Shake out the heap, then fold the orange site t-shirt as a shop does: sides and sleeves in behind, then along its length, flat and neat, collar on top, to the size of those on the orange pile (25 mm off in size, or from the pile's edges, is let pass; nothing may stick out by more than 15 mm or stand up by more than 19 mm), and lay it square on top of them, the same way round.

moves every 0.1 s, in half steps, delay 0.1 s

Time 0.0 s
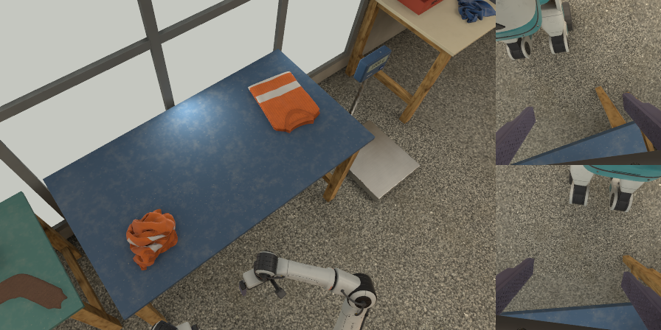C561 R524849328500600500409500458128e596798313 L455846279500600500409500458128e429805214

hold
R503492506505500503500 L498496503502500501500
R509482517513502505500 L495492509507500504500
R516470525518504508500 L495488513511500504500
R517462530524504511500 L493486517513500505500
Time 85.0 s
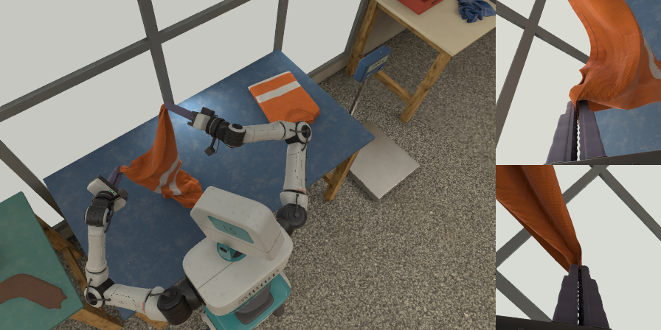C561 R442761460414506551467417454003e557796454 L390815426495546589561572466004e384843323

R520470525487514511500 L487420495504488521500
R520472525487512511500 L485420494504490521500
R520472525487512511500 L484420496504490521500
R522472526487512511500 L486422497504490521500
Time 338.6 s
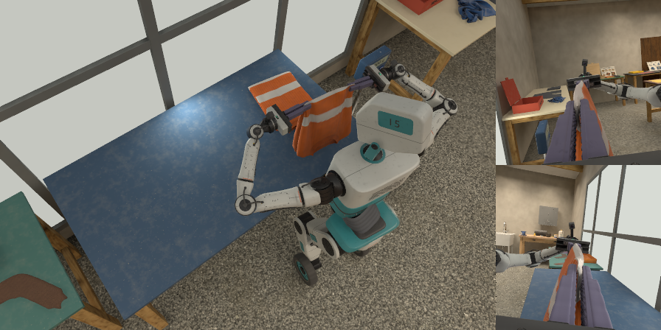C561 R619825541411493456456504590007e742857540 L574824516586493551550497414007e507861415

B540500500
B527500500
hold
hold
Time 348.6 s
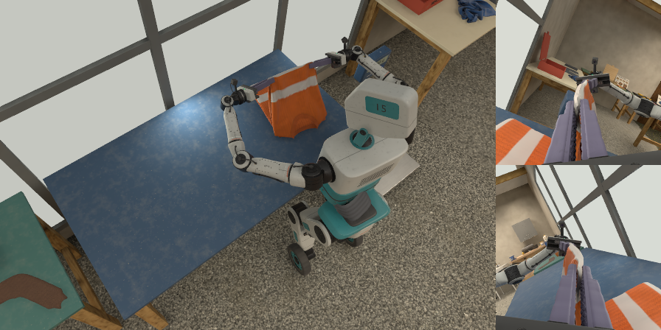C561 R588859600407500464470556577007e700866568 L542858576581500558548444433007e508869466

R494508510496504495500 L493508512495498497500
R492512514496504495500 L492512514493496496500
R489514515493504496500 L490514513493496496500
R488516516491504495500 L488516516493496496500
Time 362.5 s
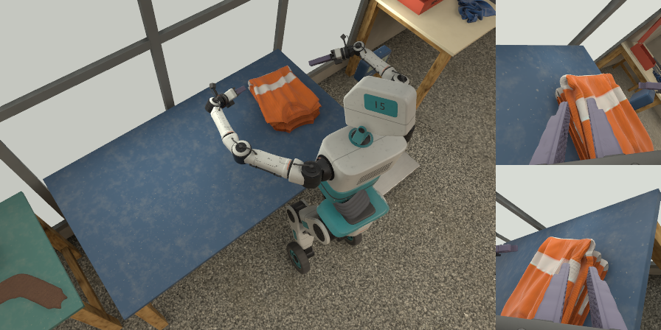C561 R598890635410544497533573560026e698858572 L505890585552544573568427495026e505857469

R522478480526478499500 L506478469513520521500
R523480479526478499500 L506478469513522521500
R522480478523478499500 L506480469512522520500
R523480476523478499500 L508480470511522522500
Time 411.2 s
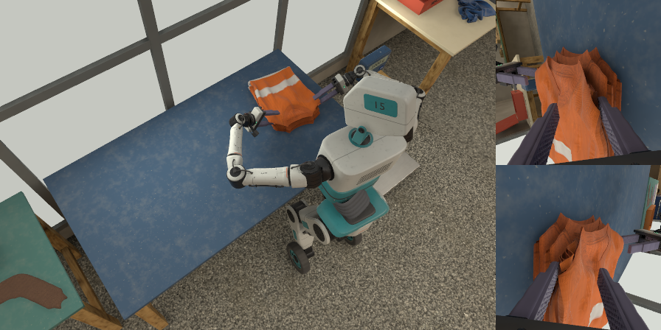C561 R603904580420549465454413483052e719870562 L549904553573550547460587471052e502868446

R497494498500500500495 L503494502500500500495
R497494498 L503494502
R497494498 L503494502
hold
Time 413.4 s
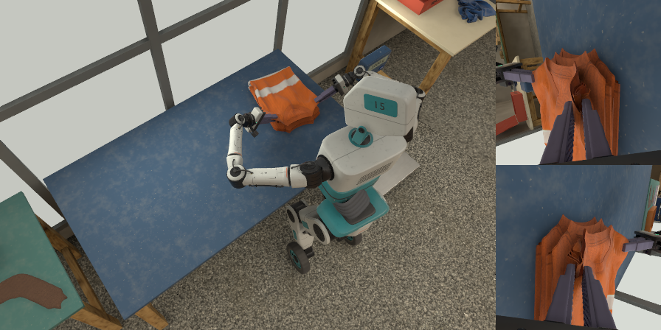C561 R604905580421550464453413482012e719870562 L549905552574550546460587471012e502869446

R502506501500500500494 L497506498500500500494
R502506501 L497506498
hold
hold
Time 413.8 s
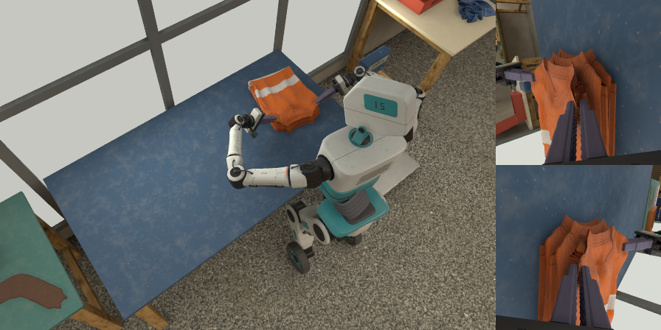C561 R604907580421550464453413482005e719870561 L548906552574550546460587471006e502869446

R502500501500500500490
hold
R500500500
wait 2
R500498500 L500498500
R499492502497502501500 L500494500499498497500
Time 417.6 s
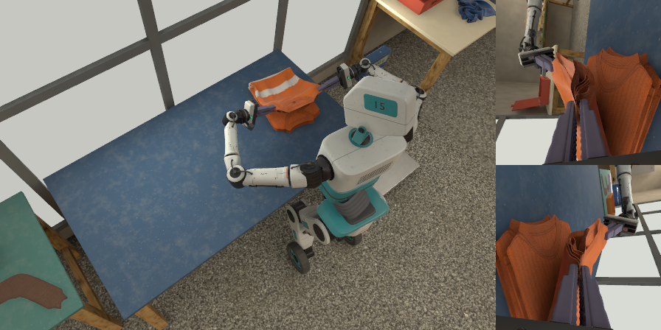C561 R604885584413530461461409516004e719868562 L545885554581530551492591459006e501867446

R499478506485502498500 L498478503490498490500
R497476505485504498500 L497476505491496488500
R496472507485504498500 L495476504489496487500
R499470506483504497500 L495474504489496487500
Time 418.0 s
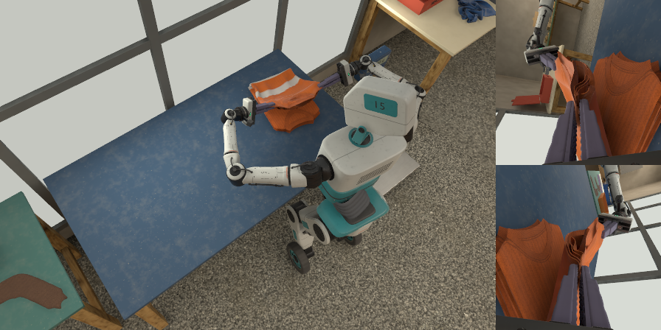C561 R603880585413527459461412526004e718867563 L545881555582527550500588453006e501866448

R499470506481504496500 L495470504487496486500
R499468506480504498500 L495468504487496486500
R499466506479504497500 L496468503488496484500
R499466506479504497500 L498466503486496483500
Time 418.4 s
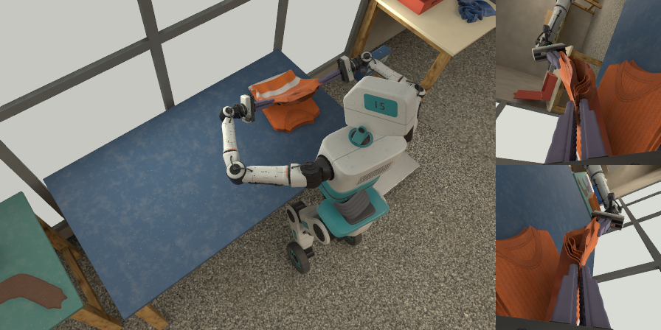C561 R603873587412523458460417540004e717865564 L544874556583523550511582444006e501864449

R498464503479504497500 L496464503486496483500
R499462502476504498500 L499464502485496482500
R500460500476504498500 L500464500485496482500
R500458500477504496500 L500462500484496484500
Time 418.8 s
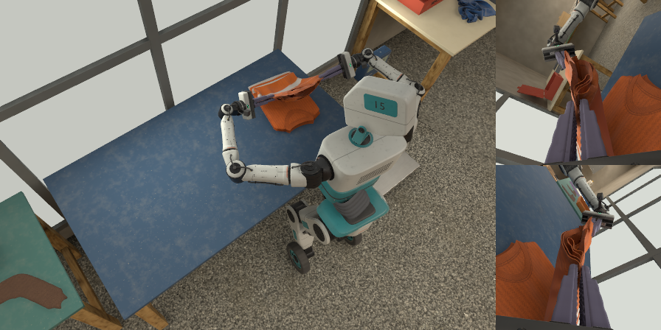C561 R603866587411518457459427554004e716864565 L543866557585518550523573436006e501863449

R500458500478504494500 L501458498482496483500
R501458498475504495500 L501458498483496481500
R503456499475504495500 L501456498483496481500
R503456499475504495500 L499456497482498483500
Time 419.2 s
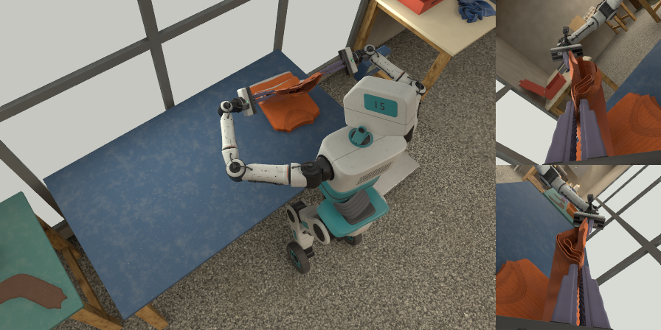C561 R603856587411513457459439568004e717861565 L543857557585513551534561428006e500860449

R501454498475502495500e501480503 L500456496482498483500
R501456498475502495500 L502456497483496481500
R501456498475504495500 L502458497483496481500e497480494
R502458497475504495500 L503458495485498482500e497478498
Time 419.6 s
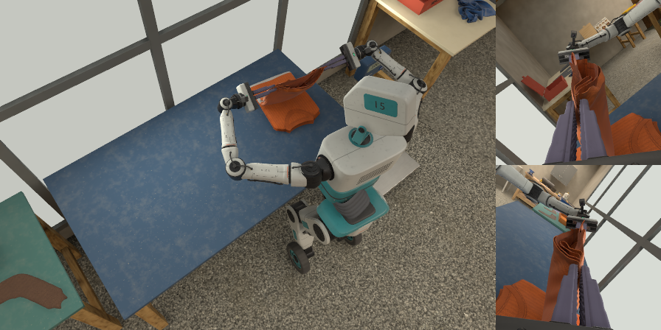C561 R603846587410509457458455579004e717857565 L544848556585509551542545421006e500857449

R503460495478502494500 L504460493484498484500e497484496
R504460493480500495500 L505460491485498485500e498492495
R506458490481500496500 L507460488487498486500
R509460484481500496500 L506460485486500488500
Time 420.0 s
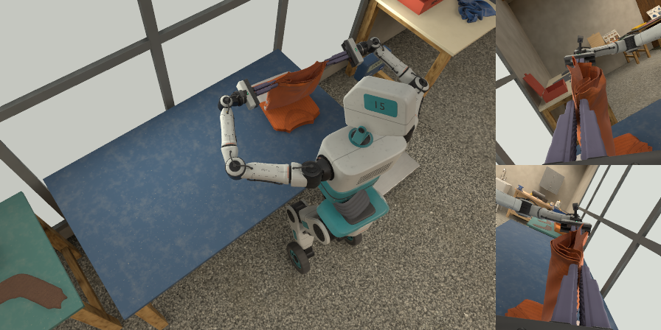C561 R604837586410505457458470586004e718854565 L545839554586505551548530417006e499854447

R510462483481500496500 L508460482486500488500
R511464481483500497500 L512464479487500486500
R511468481483500497500 L512470479489500487500
R511476481484502496500 L512476479488500489500
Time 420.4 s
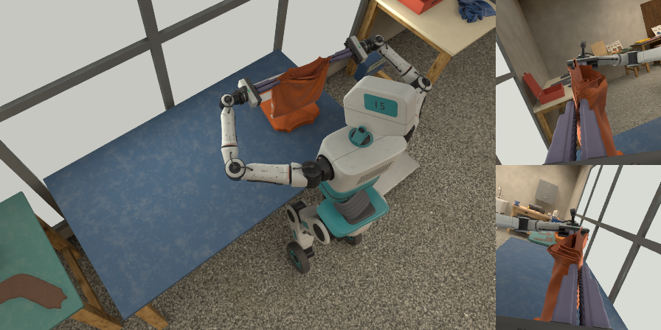C561 R606829582410502457457483589004e721853564 L547831550586502551550516415006e499852444

R512482479484500496500 L512482479488500489500
R512488479488500498500 L512488479491500491490
R512492479492500498500 L512492479494500494500
R512494479494500499500 L512496479496500495500
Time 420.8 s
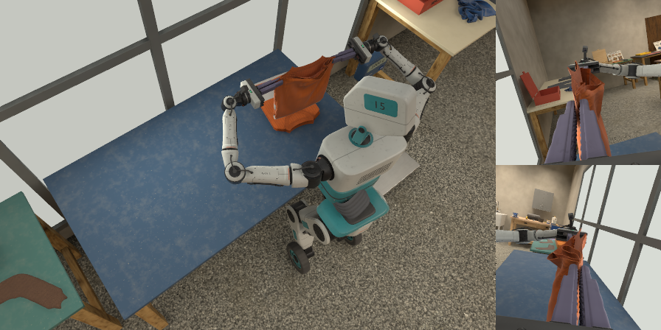C561 R608826577410500457457493590004e725852561 L549827545586500551551506414006e499851439

R512496479494500499500 L513496477497500498500
R513498477495500497500 L511498476497500498500
R513498477 L511496476497500498500
R512498479497500498500 L512498479497500498500
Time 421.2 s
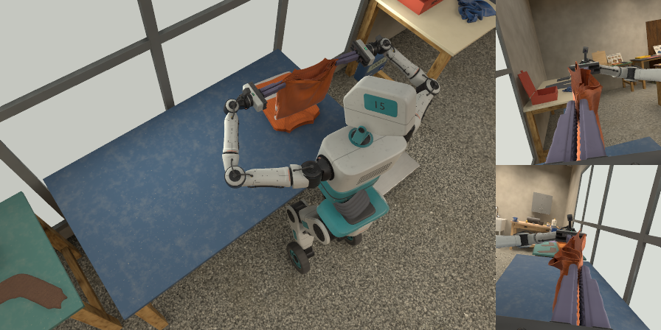C561 R611825572409500458458497591004e729851558 L552826540586500552552503414005e499851434

R511498481 L512498479497500498500
R511500481497498498500 L511498481497500498500
R510500483 L510498483497502498500
R506500490
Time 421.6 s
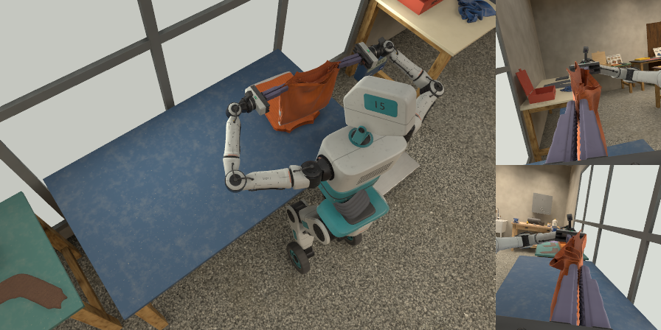C561 R613825568410500457457500590004e732851556 L554826536586500552552500414005e499850430

hold
hold
hold
hold
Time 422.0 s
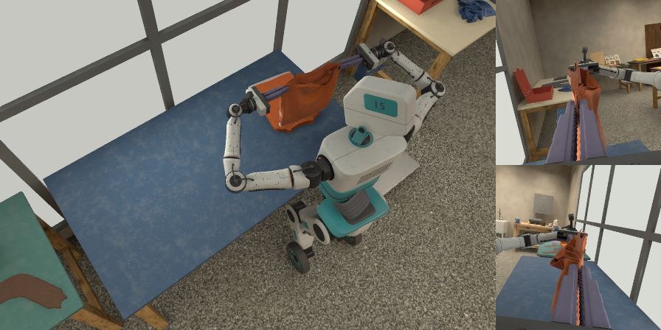C561 R614825567410500457457500590004e732851556 L555826535586500551551500414005e499850430

hold
hold
hold
B499500500
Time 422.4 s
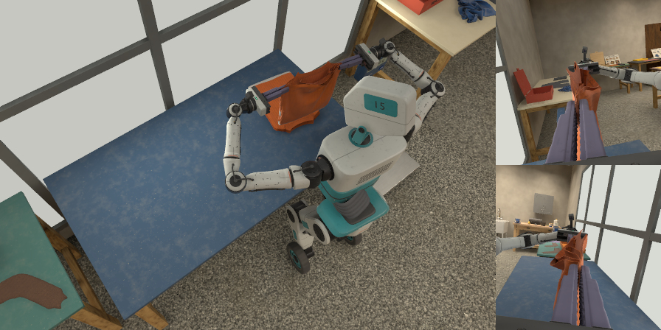C561 R614825567410500457457500590004e732851556 L555826535586500551551500414005e499850430

B491500500
L499500497 B478500500
L501498494501498498500 B464500500
R503496495500502500500 B453500500
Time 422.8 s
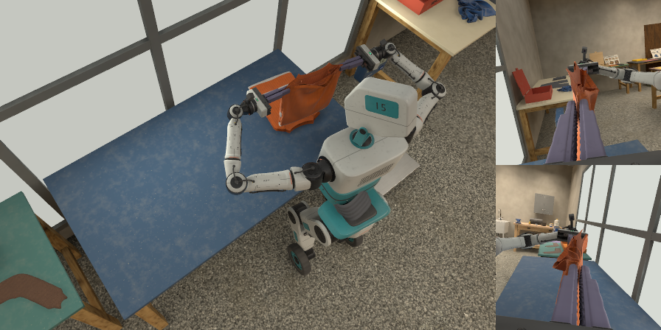C561 R617825562410500457457500590004e736851548 L557826530586500551551499414005e504850422

B445500499
B442500499
B442500500
B446500500
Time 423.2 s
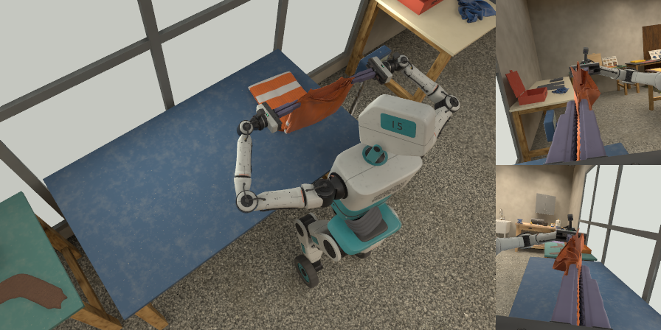C561 R629825540409500458458500591004e749851526 L569826508586499552552500414005e515850400

B453500499
B464500499
B477500500
hold
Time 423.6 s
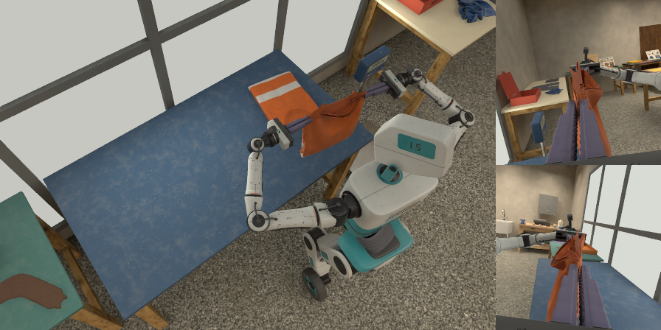C561 R638824523409500458458500591004e757851511 L579826491586499552552500414005e523850385

B500500503
B502500509
B500500515
B499500521
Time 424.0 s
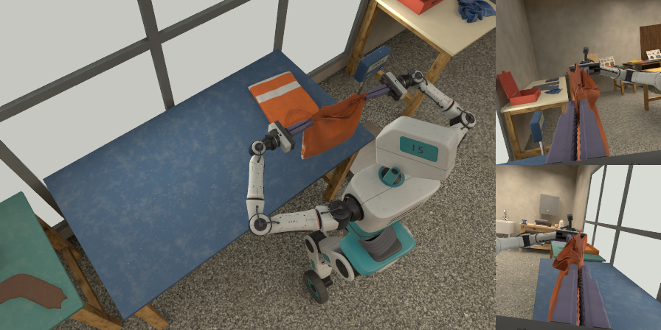C561 R636825523410500456456500590004e754851513 L577826490585500553553499415005e524850382

B499500528
B500500534
R498500499 B500500539
B500500544
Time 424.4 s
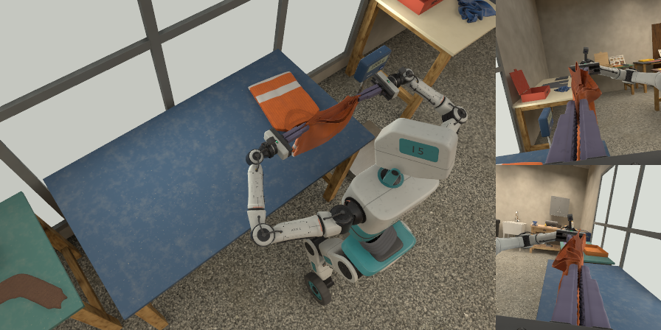C561 R626825520415500448448500585004e744851522 L571826482580500561561499420005e528850368

B499500550
L499500497 B500500555
B500500559
B500500563
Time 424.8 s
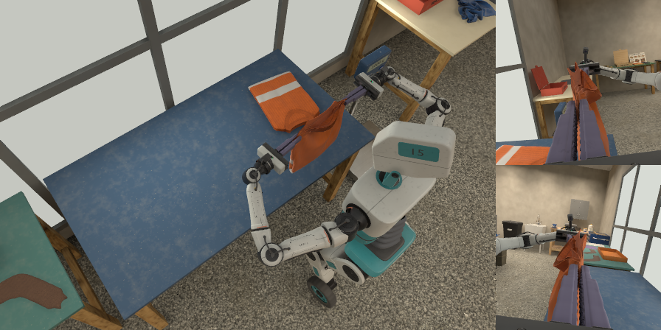C561 R609825513424500435435500576004e724851535 L561826467569499572572499431005e537850347

B500500567
B500500571
R498500499 B500500574
B500500577
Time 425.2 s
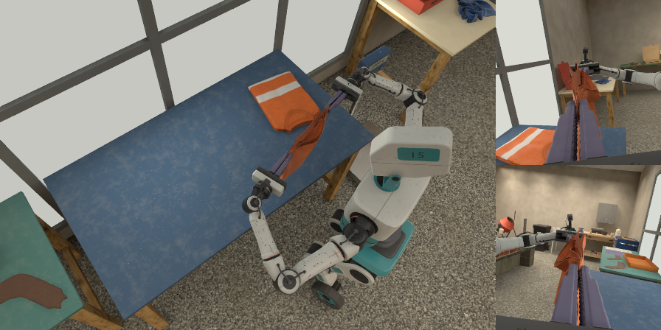C561 R589825500439500421421500561004e696851546 L552826445552500585585499448005e554850322

B500500580
B500500581
B500500582
B500500583
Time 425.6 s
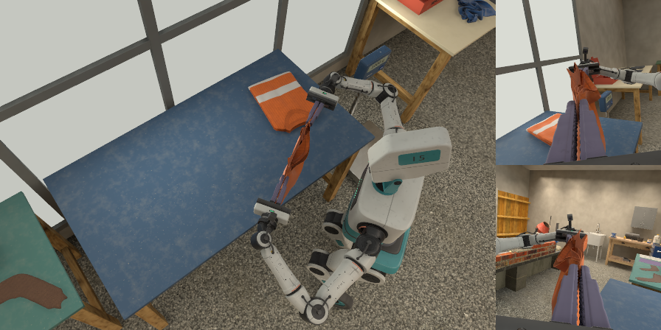C561 R570825480460500408408500540004e662851551 L547826417530499595595499470005e579850299

B500500584
B500500584
B500500584
B500500583
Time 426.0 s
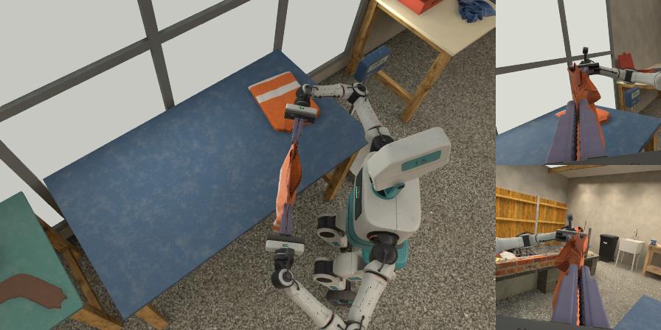C561 R555825455485500401401500515004e626851547 L549826388504499600600499496005e611850282

B500500581
B500500579
B500500576
B500500574
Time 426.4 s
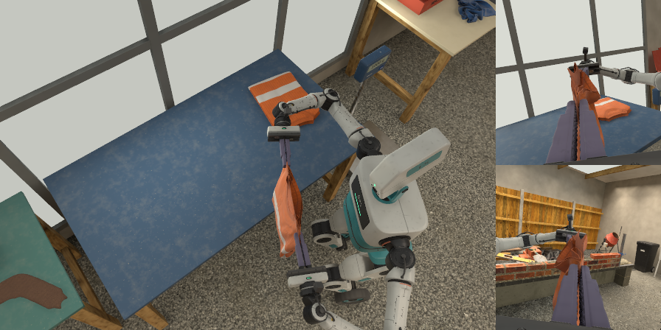C561 R548825428510500401401500490004e595851535 L559826362480499598598499520005e644850274

B500500571
B500500567
B500500563
B500500559
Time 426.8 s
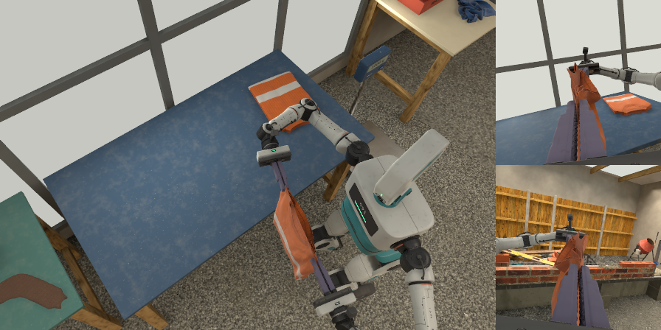C561 R547825404531500405405500469004e571851519 L572826342459499591591499541005e673850274

B500500555
B500500550
B500500544
R499500502 B500500538
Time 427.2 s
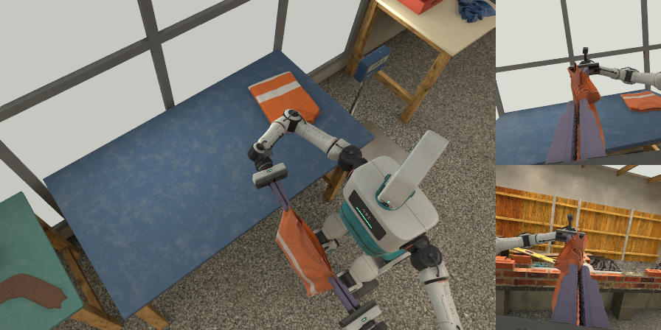C561 R550825386546500411411500454004e555851504 L584826328445499583583499555005e695850278

B500500533
B500500527
R501498503 L497500501 B500500521
B500500515
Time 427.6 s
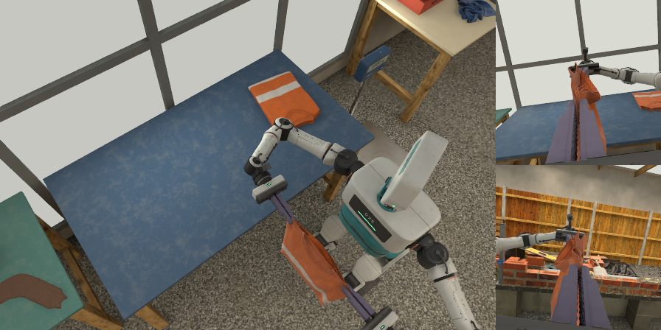C561 R553825376554500416416500446004e548851495 L593826322437499578578499563005e706850282

R499500502 B500500509
B501500503
B506500500
B514500499
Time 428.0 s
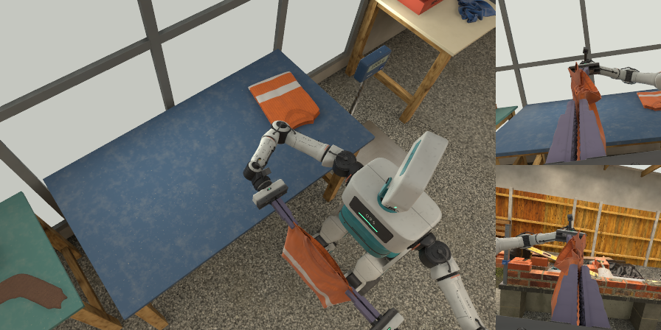C561 R554825373556500417417500444004e546851492 L594826320436499576576499564004e707851282

B523500500
B532500500
L498500499 B540500500
R498500499 B547500500
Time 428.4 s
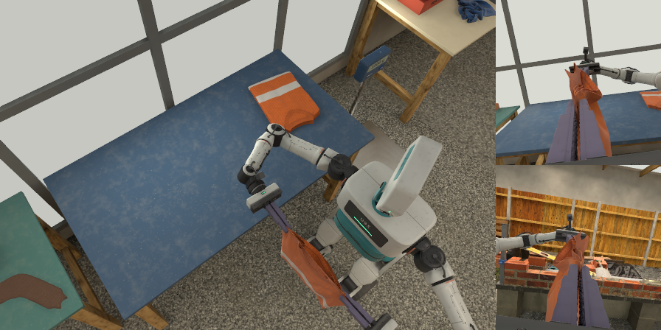C561 R545825367556500417417500444004e535851485 L585826313436500577577499564004e697850274

B552500500
B557500500
B562500500
B566500500
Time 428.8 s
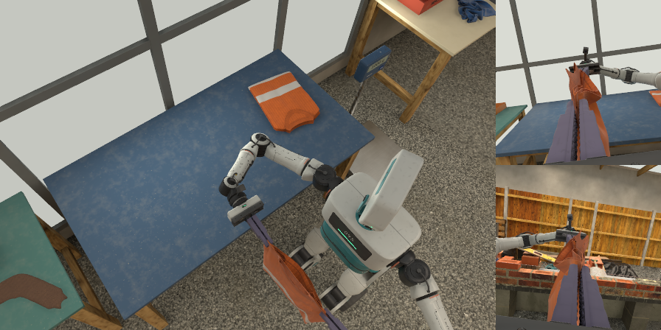C561 R526825352556500417417500444004e515851469 L566826299436500577577499564005e677850259

B568500500
B569500500
B568500500
B567500500
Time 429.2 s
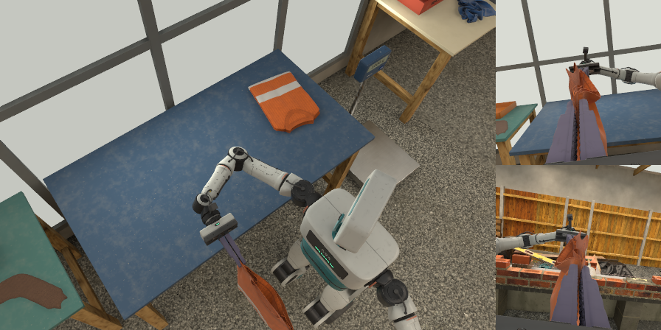C561 R501825334556500417417500444004e491851451 L542826281436500577577499564005e652850240

B565500500
B562500499
B557500499
B551500500
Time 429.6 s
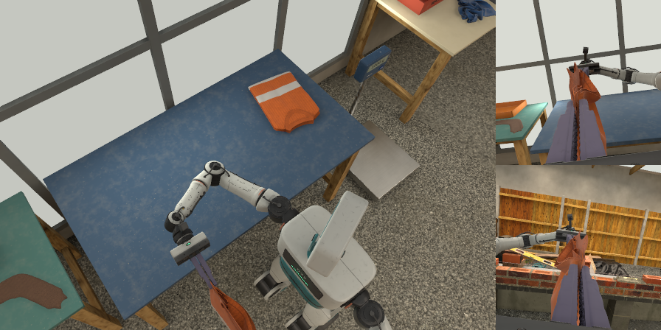C561 R479825317556500417417500444004e469851435 L519826263436500577577499564005e630851223

B544500500
B537500500
B530500500
B522500500
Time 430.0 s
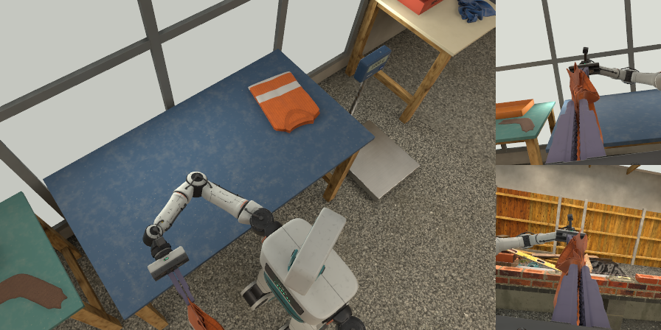C561 R464825306556500417417500444004e456851424 L504826252436500577577499564005e617851213

B513500500
B505500500
B502500496
B502500490
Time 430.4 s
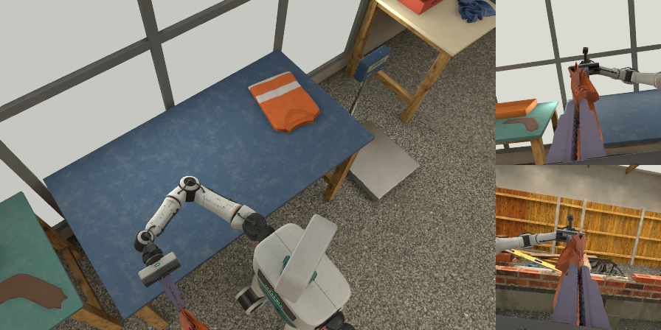C561 R460825303556500417417500444004e453851422 L500826249436499577577499564005e613851211

B505500483
B507500476
R499500502 B509500470
B511500464
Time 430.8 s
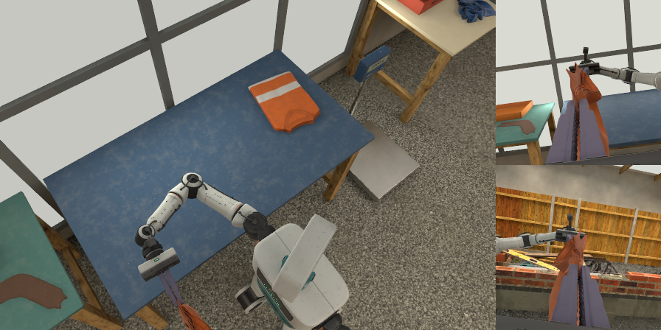C561 R456825308551500414414500449004e457851429 L493826252441499580580499559005e602851206

B512499457
L497500501 B513499451
B515499446
R499500502 B517499442
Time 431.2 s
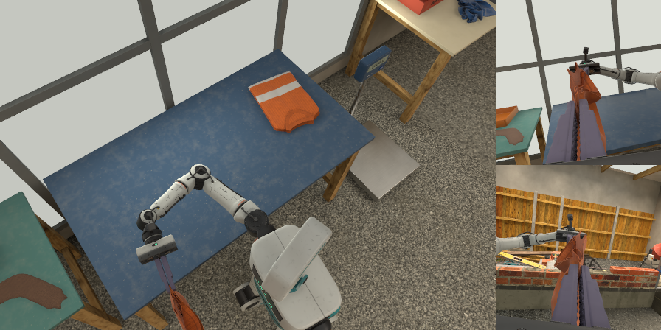C561 R448825321539500408408500461004e466851440 L477826260452500588588499548004e577851199

B518499437
B519499433
B520499429
B521499425
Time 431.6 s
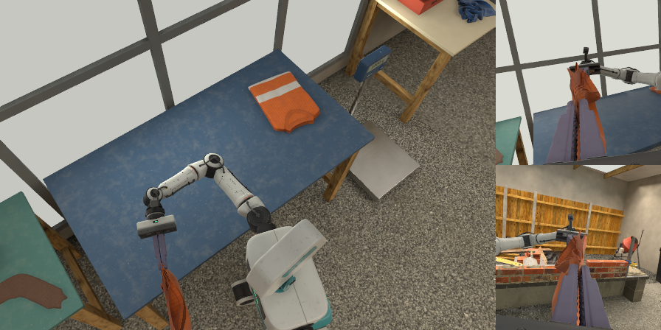C561 R439825340520500402402500480004e481851454 L456826275470500595595499530004e540851196

B521498422
B522498421
L501498503 B523498419
B523499417
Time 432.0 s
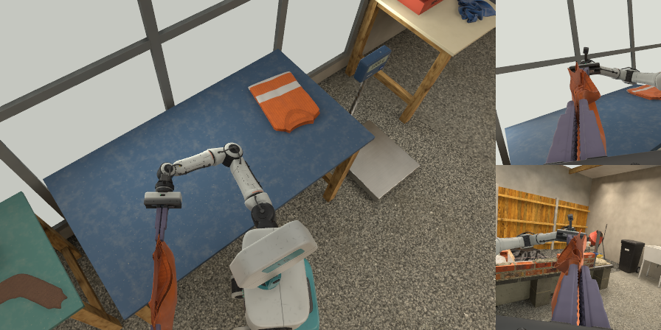C561 R434825366496500400400500504004e503851467 L435826298494500600600499506004e497850201

L500500500499502502500 B523498417
R502498501 B523498417
L502500501500500500500 B523498417
B523499418
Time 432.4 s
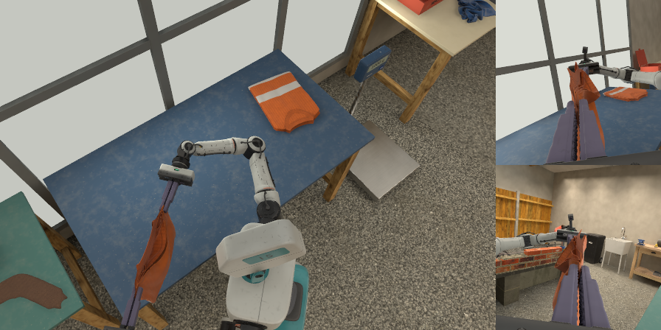C561 R436825393470500404404500530004e528851473 L419826328520500598598500480004e455851219

L500498500 B523499420
R500500500 B522498423
L500500500 B521498425
B520499428
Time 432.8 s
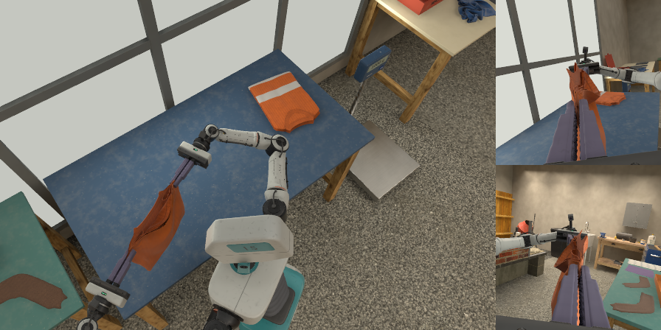C561 R443825418448500414414500552004e552851474 L412826359543500590590500457004e420851244

B519499431
B518499436
B517499440
B515499445
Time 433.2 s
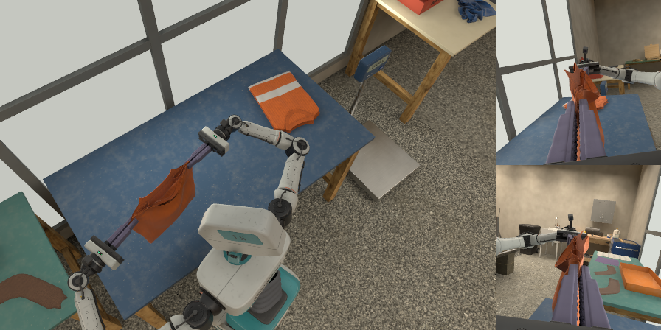C561 R455825437432500427427500568004e572851470 L412826386561500579579500439004e397851271

B514499450
B512499456
R498500499 B511500462
L499500497 B509500469
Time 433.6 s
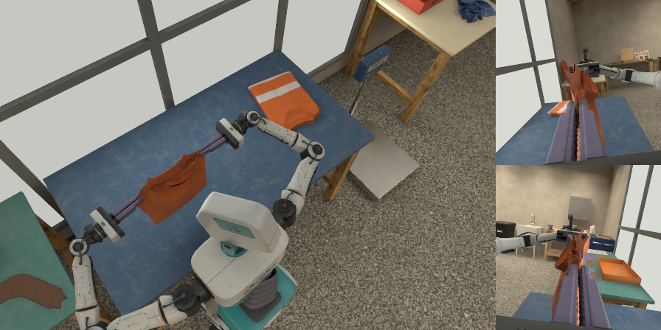C561 R466825450422500438438500578004e585851465 L415826405572500569569500428004e384851292

B507500475
B505500481
L501498498 B503500488
R498500499 B501500495
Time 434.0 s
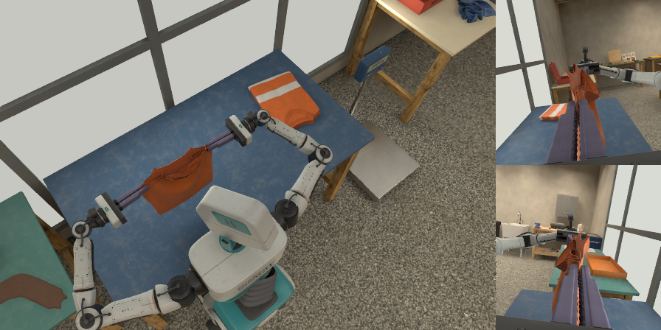C561 R471825455417500444444500583004e590851462 L417826414577500564564500423004e379851301

hold
hold
hold
hold
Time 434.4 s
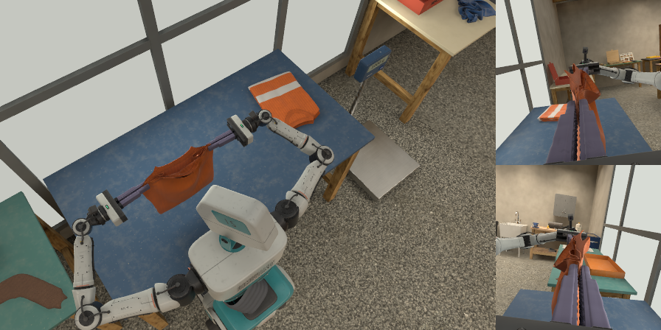C561 R471825455417500444444500583004e590851462 L418826414577500564564500423004e379850301

hold
hold
hold
hold
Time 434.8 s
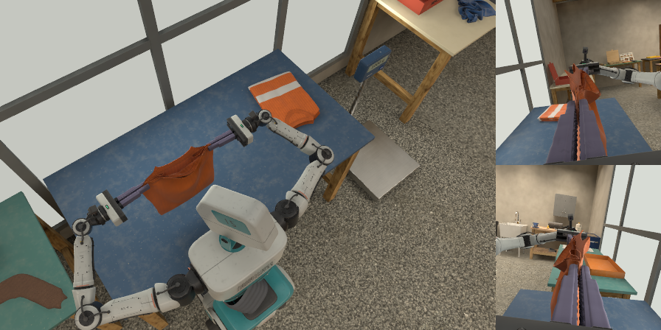C561 R471825455417500444444500583004e590851462 L418826414577500564564500423004e379850301

hold
hold
hold
hold
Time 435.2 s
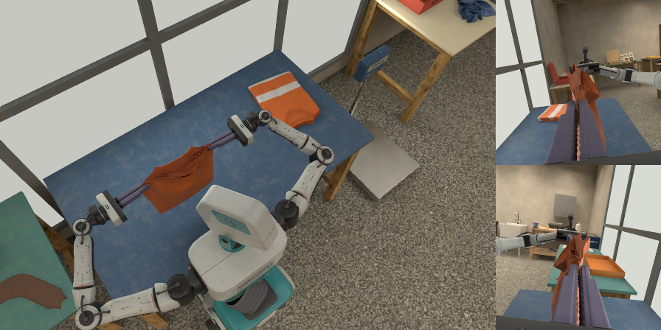C561 R471825455417500444444500583004e590851462 L418826414577500564564500423004e379850301

hold
hold
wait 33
R500510500 L500510500
R500520500498500499500 L500520500498498499500
